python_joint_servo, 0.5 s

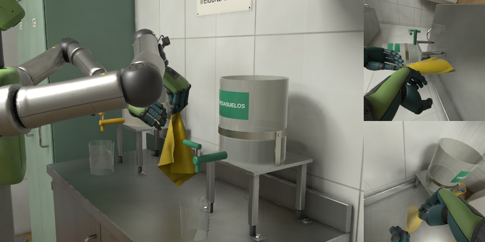R joints 100 23 -76 97 71 -103 118, 562 -22 302, 6 37 -93, 74 -64 -21, 0, tips 15 40 125, 21 50 126, 4 47 126, -12 47 122, -27 49 109. L joints 122 43 -118 129 44 -47 24, 521 86 231, 69 23 -69, -31 95 0, 36, tips 15 -21 124, 21 -72 125, 4 -73 125, -12 -73 121, -28 -75 109. Camera 175 -1169 481, 33 93 -18, 94 -33 -1
right.servo_j([1.751, 0.393, -1.332, 1.694, 1.242, -1.795, 2.068])
right.gripper.move(0.000)
right.move_thumb(0.015, 0.040, 0.125)
right.move_index(0.021, 0.050, 0.126)
right.move_middle(0.004, 0.047, 0.126)
right.move_ring(-0.012, 0.047, 0.122)
right.move_little(-0.027, 0.049, 0.109)
left.servo_j([2.131, 0.742, -2.067, 2.259, 0.768, -0.827, 0.427])
left.gripper.move(0.036)
left.move_thumb(0.015, -0.021, 0.124)
left.move_index(0.021, -0.072, 0.125)
left.move_middle(0.004, -0.073, 0.125)
left.move_ring(-0.012, -0.073, 0.121)
left.move_little(-0.028, -0.075, 0.109)

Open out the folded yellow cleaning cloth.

right.move_thumb(0.017, 0.059, 0.117)
right.move_index(0.020, 0.040, 0.122)
right.move_middle(0.004, 0.043, 0.123)
left.gripper.move(0.037)
left.move_middle(0.005, -0.073, 0.125)
